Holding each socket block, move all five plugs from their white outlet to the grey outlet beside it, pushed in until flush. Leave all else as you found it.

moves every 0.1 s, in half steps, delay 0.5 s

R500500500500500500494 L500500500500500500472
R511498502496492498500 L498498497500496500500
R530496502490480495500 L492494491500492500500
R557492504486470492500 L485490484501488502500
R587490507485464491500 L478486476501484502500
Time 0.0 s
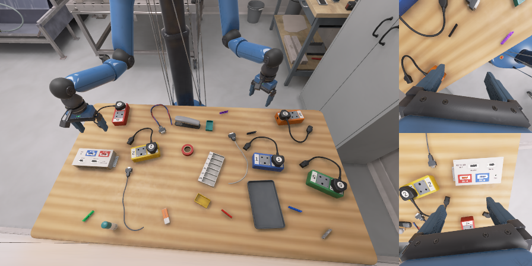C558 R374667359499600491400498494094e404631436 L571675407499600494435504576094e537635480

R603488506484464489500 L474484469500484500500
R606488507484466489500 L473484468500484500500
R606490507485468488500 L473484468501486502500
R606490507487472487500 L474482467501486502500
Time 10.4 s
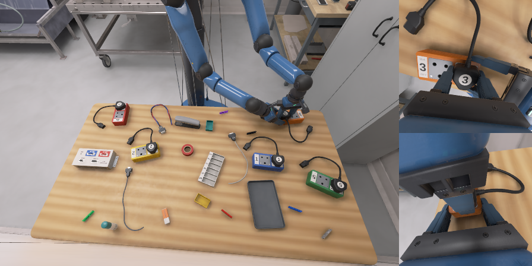C558 R608706400580559509512500401069e500660446 L611701399500600497401500489054e580641475

R498506501 L513488499
R498502501500500500500 L537494503
L558498506
L559502508
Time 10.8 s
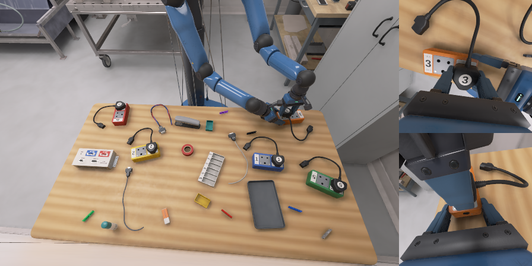C558 R608706400580559509511500401069e500660445 L611694400500600497401500489054e580641475

L548506505
L528506503
hold
L500500500
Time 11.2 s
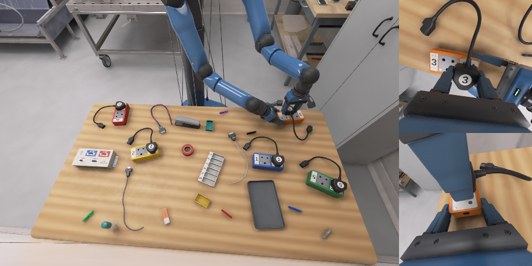C558 R608706400580559509511500401069e500660446 L617692400500600497401500489054e584638474

hold
L500500500
hold
hold
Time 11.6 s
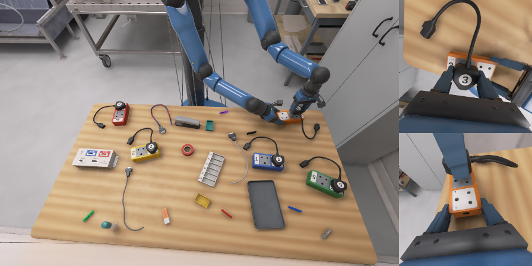C558 R608706400580559509511500401069e500660446 L626693401500600497401500489054e588636473

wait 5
L501506502498502501500
R498504501 L501516502
L500522500497500499500
L500522500
L500528500
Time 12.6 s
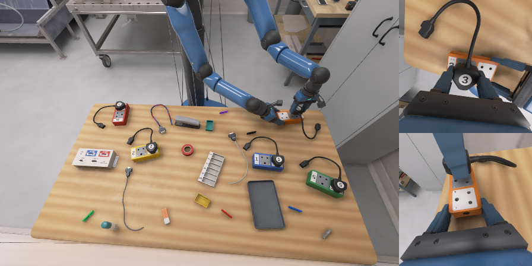C558 R608706400580559509511500401069e500660446 L625693401501600497401500489054e588636473

L500532500
L500536500
L501540502
L501536502
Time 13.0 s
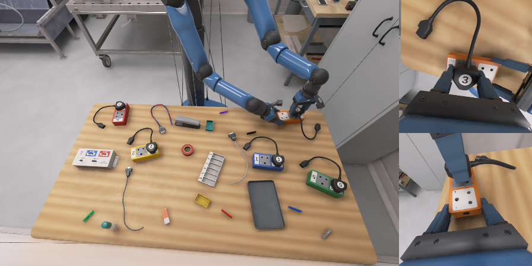C558 R608706400580559509511500401069e500660446 L625696401500600495401500489054e588637474

L501532502
L501530502503500501500
L501528502
L501516502
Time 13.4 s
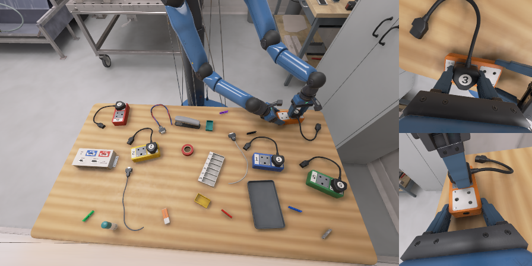C558 R607706400580559509511500401069e500660446 L625701401500600495401500489054e588636474

L501504502
L501498502
L501494502
R499502498 L499496503
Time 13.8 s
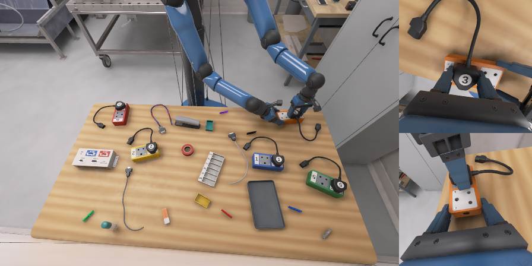C558 R607706400580559509511500401069e500660446 L625701401500600495401500490054e588636473

R499500498 L500500500
hold
hold
R500498500500500500512 L501502502503500501512
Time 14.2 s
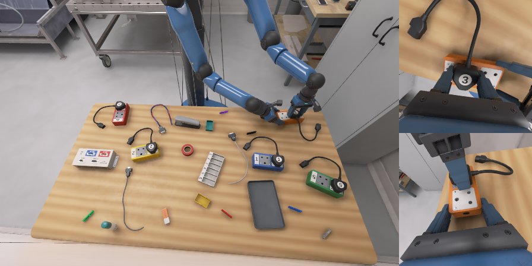C558 R607706400580559509511500401069e500661446 L625701401500600495401500489054e588637474

hold
hold
hold
R497498499 L500496500
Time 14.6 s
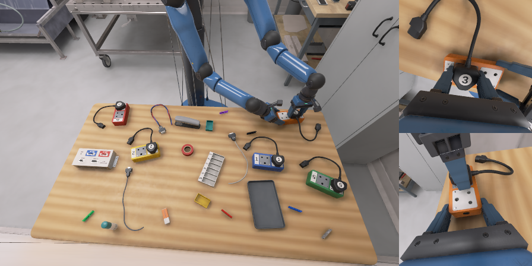C558 R607706400580559509511500401069e500660446 L625701401500600496401500489054e588636474

R493490500 L498490501
R486478500 L498480504
R470450498 L498458508
R466424498 L504440514500502500500
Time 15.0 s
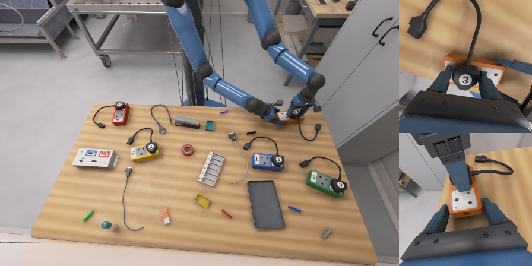C558 R608705400580559509511501401081e500660446 L626702401500600497401500489066e588636473

R501420509499508503500 L521440522500508500500
R545432519499516503506 L540452527500514500500
R576456527499518503500 L550472527500518500500
R587476530500518500500 L549492526500518500500
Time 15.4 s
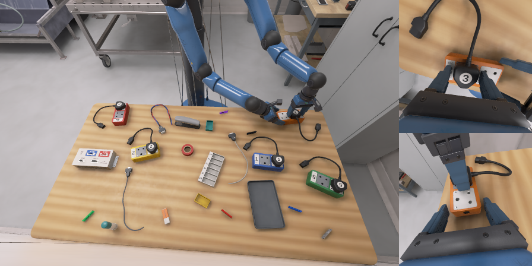C558 R605702400580559509511501401081e497662447 L626698401500600497401500489066e588637474

R570490524501514497500 L536502520501516502500
R542498518500510496500 L522504512500512500500
R518498510
R502498503499502498500 L498500501
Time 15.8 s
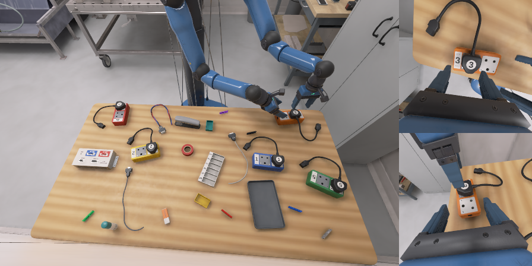C558 R608686402580560502503500400081e500661449 L631686406500600496400500497066e591637477

R498500501500502500500 L498500501500500500500
hold
hold
R500500500
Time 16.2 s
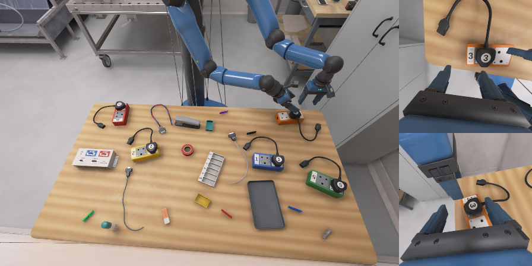C558 R622684407581559495493500400087e506659451 L639687410499600496400500508066e594637478

hold
hold
hold
hold
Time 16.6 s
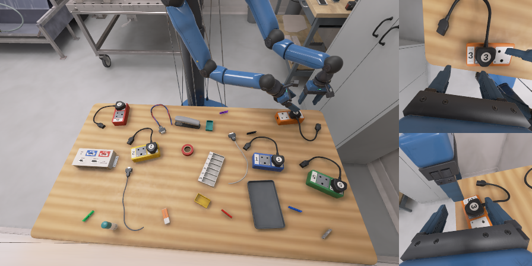C558 R622684407581559494492500400087e506659451 L638687410500600496400500508066e594637478

B501501500
B503502498
B506503496
B508504494
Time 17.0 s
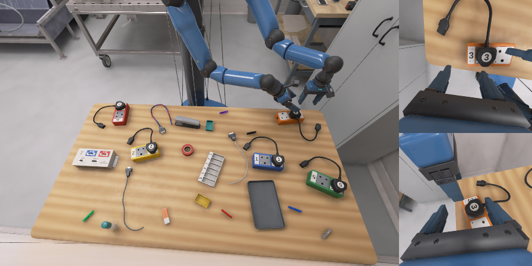C558 R622684407581559494492500400087e506659451 L638687410500600496400500508066e594637478

B511505491
B515506489
B517507488
B519508486
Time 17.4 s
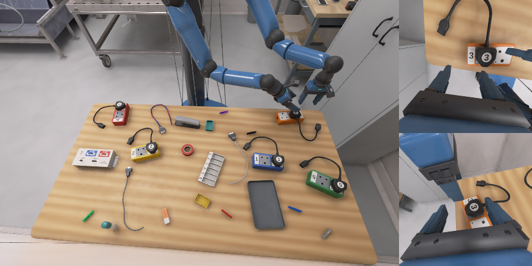C558 R622684406581559493492500400087e507659450 L639687409500600496400500508066e595637477

B522509483
B525511482
B526512481
B527512479
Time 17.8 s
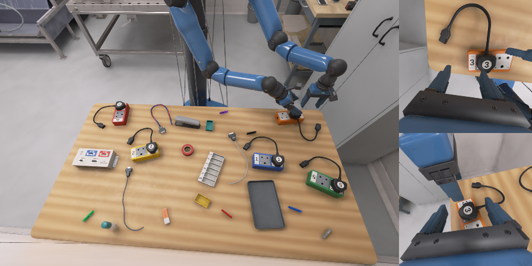C558 R624684400580559491489500401087e510659447 L641687402499600496401500511066e600637471

B529512478
B531513477
B532513476
B532513476
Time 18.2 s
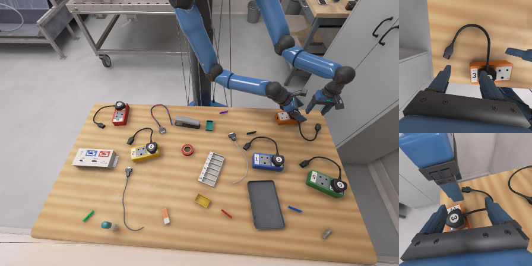C558 R627684388580559487484500401087e516659440 L644687389499600496401500516066e607637459

B533514476
B533514475
B533514475
B532514476
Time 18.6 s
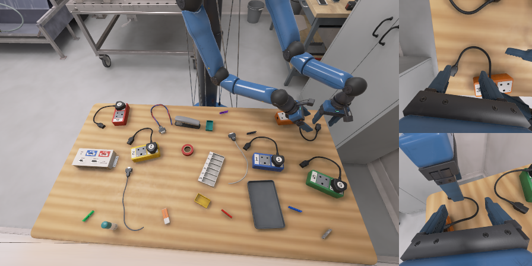C558 R630684371579559481477500403087e523659431 L647687372499600496403500523066e615637444

B532513477
B531513477
B530513477
B528512478
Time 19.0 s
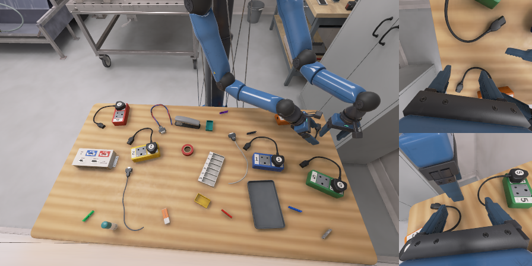C558 R632684353577559475469500405087e530659421 L648687352499600496405500531066e622637427

B527511480
B525511482
B523510483
B520509485
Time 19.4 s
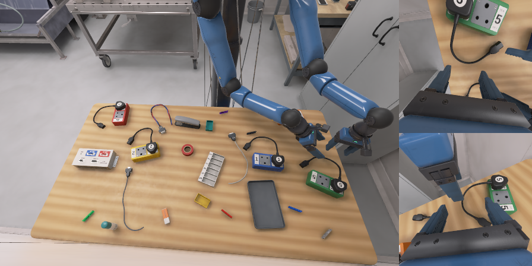C558 R632684336575559470463500407087e535659411 L649687334498600496407500538066e628637410

B518508487
B516507488
B513505490
L498498501 B510504492
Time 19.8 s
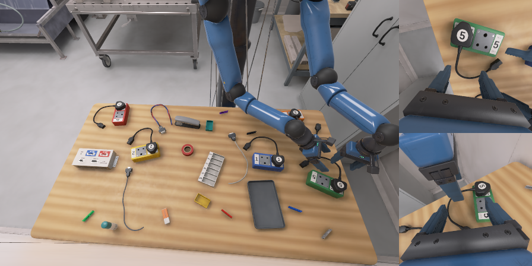C558 R631684321573559465457500410087e539659403 L648687318498600497410500543066e631637396

B507503495
B504502497
hold
hold
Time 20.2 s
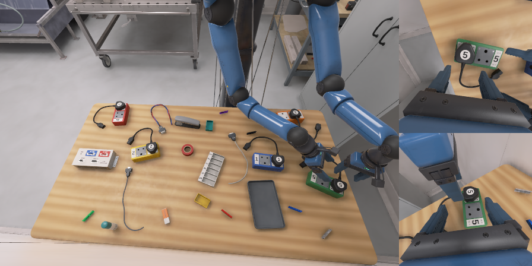C558 R630684312572559462453500412087e541659398 L647687308498600497412500547066e633637387

hold
hold
hold
R510520496 L500510496
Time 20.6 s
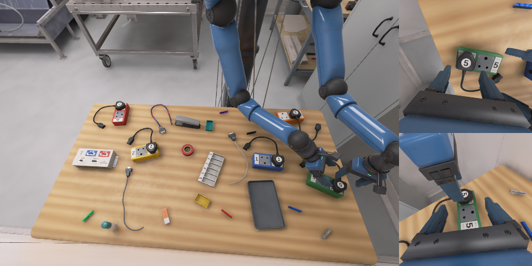C558 R630684308571559461452500412087e542659396 L646687304498600497412500548066e634637385

R520540494 L498520494
R530550488 L496532493
R539552483 L496542493
R544552479 L497544495
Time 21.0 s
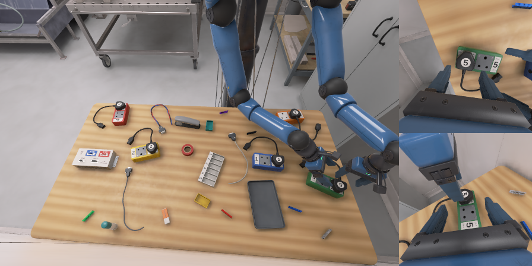C558 R630684309571559461452500412087e542659396 L646687305498600497412500548066e634637385

R544546477 L498540494
R532530482 L498530497
R516514492 L499516498
R506506498
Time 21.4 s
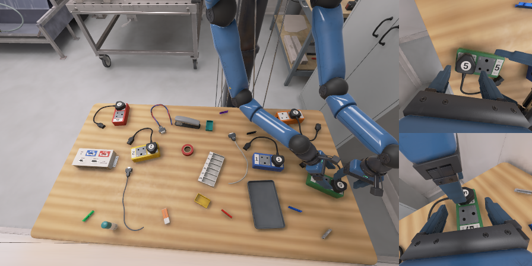C558 R635693307571559461452500412087e546656392 L645693303498600497412500548066e633636384

hold
hold
R502506499499500503460 L502502499502500499460
R502506499499500503460 L502502499502500499460
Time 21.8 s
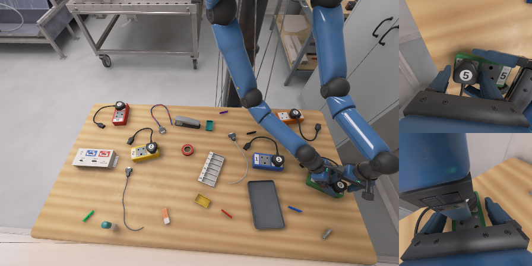C558 R643701302571559462452500412087e553649386 L645701302498600497412500548066e633634383

R502506499499500503460 L500500500500500500460
R501506497499502503460 L500500500500500500460
R500506496499502503460 L499502503501498502490
R500506496501502502460 L499502503501498502490
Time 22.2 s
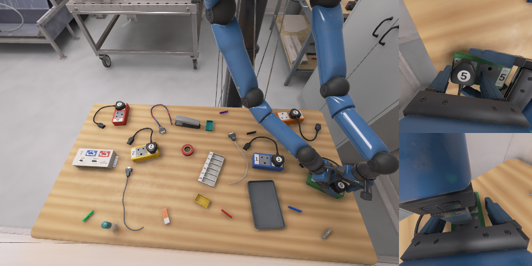C558 R643702302572558462452501412087e553649386 L645701302498600497412500548066e633634383

R500508496501502502460 L499502503500500500490
hold
hold
hold
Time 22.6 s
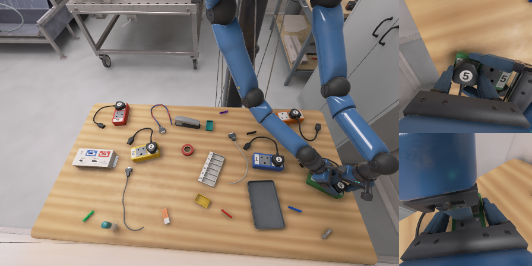C558 R644701303572558462453500412076e553649386 L645701302499600496412500548054e633634382

hold
hold
hold
hold
